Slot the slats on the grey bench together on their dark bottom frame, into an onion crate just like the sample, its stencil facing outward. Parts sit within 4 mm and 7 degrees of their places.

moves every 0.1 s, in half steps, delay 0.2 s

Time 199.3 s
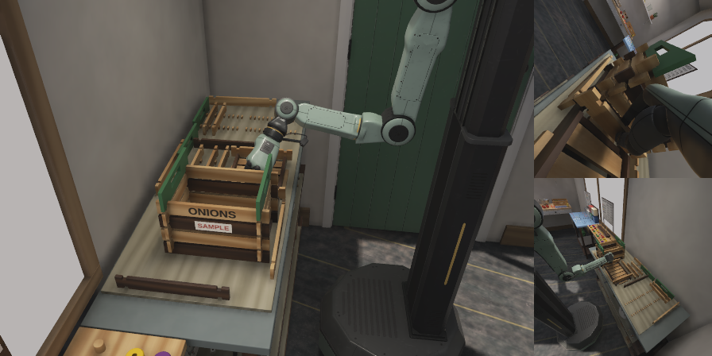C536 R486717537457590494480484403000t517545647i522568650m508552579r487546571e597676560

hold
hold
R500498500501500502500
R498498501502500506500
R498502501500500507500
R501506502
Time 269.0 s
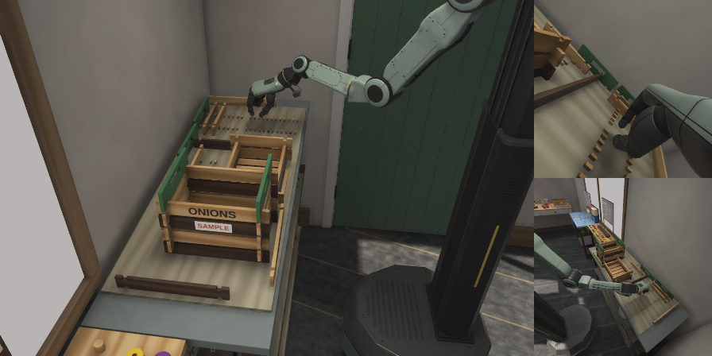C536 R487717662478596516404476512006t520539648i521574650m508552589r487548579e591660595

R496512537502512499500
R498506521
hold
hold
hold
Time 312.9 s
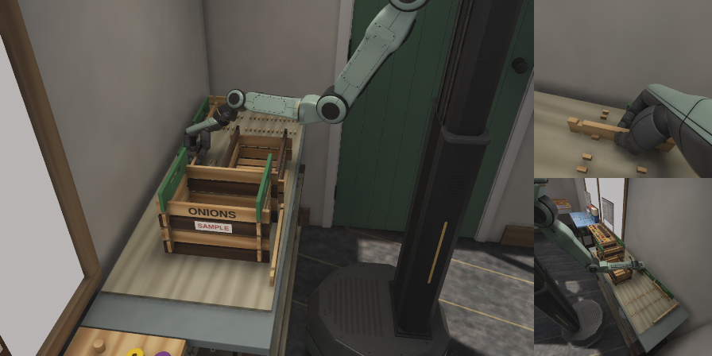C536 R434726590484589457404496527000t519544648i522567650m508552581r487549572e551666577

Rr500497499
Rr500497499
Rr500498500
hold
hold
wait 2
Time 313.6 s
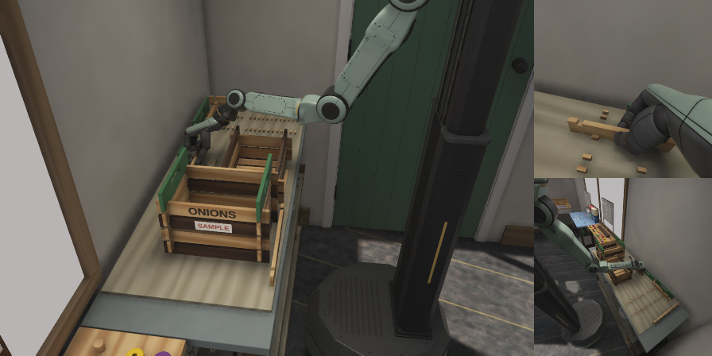C536 R434726590484589457404496527000t519544648i522567650m508552578r487545571e551666577

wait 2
R500480500
R500458500500502500500
R503438501500510500500
R506426498500518500500
R512422499500530500500
R519426499499542498500
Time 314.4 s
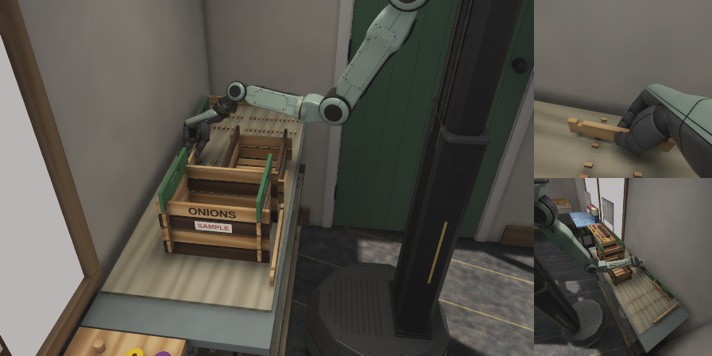C536 R434714590480589459406495535000t519544648i522567650m508552578r487545571e555668575

R529428500499548498500
R540428502500550500500
R554436504500552500500
R562448506500552500500
R571462507500552500500
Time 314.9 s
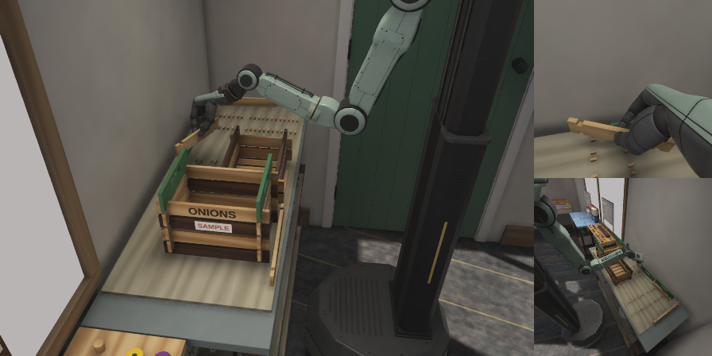C536 R443694591464589471431495572000t519544648i522567650m508552578r487545571e567673567

R578474507499552498500
R581488508499552498500
R582496509501552497500
R582500509501552497500
R582502509501552497500
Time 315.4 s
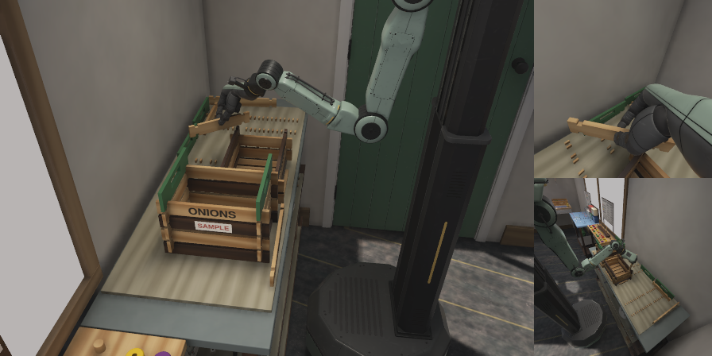C536 R464687594454588491474496596000t519544648i522567650m508552578r487545571e580675562

R581502508501550497500
R575502507501548497500
R571502507499540498500
R563502507499532498500
R551502507501520497500
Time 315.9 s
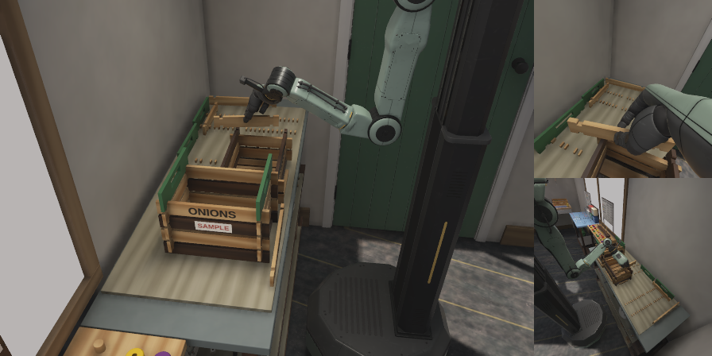C536 R485687598454588512518496598000t519544648i522567650m508552578r487545571e588676560

R536504507501508497500
R519502504
hold
hold
hold
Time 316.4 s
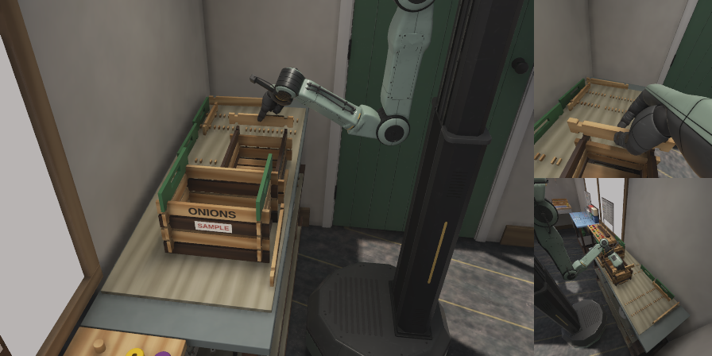C536 R494687599456588516527496596000t519544648i522567650m508552578r487545571e592676560

hold
R500502500
R500506500499502498500
R500508500
R498510501498502501500
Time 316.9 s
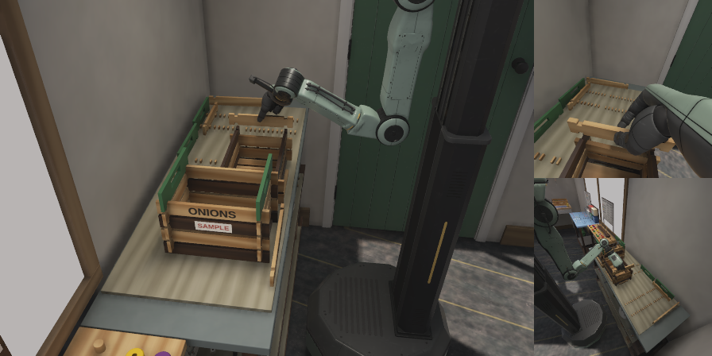C536 R494688599457589516528496596000t519544648i522567650m508552578r487545571e592676560

R500512500498502501500
R500510500
R500510500
R500510500
R500510500
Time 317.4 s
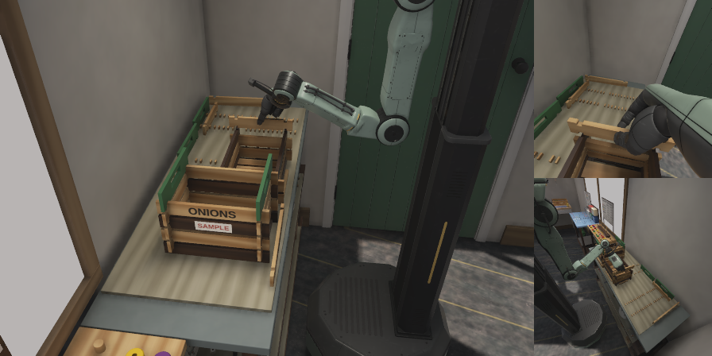C536 R493691599457589516529497596000t519544648i522567650m508552578r487545571e592676560

R500510500
R500512500
R500512500
R500510500
R500510500
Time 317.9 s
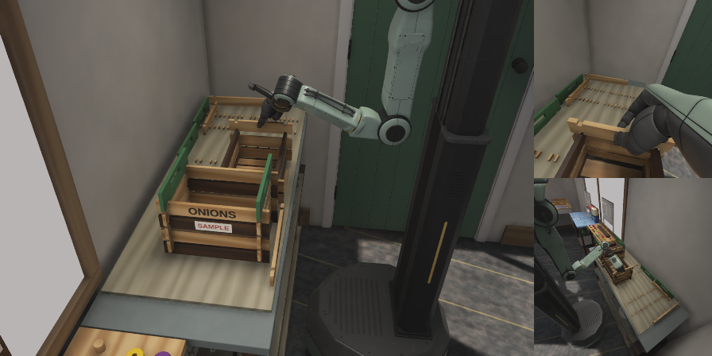C536 R493694599457589516529497596000t519544648i522567650m508552578r487545571e594676560

R500510500
R500508500
R502506499
hold
hold
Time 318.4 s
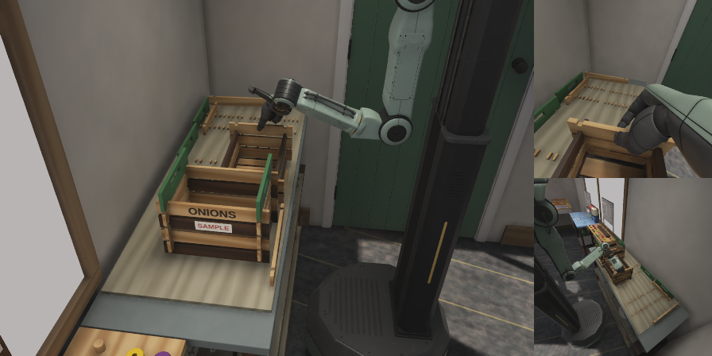C536 R493696599457589516529497596000t519544648i522567650m508552578r487545571e594676561

R500502500
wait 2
Rt501507498i501493498
R500504500t501500500i500499500
Rt500499500i500501500
hold
Rt500499500i500501500
hold
Rt500497500i500503500
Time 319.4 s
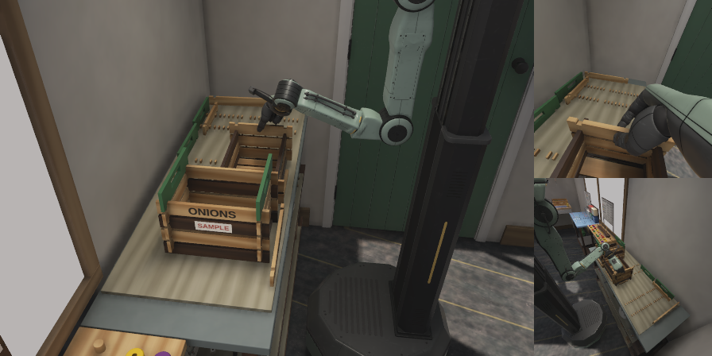C536 R493697599457589516529497596000t520542648i522570650m508552578r487545571e595676560

hold
Rt500499500m500500501r500500501
Rt500499500i499502500m500499504r500502505
Rm500500508
R500498500r500502505
R500496500i500501500m500500504r500502504
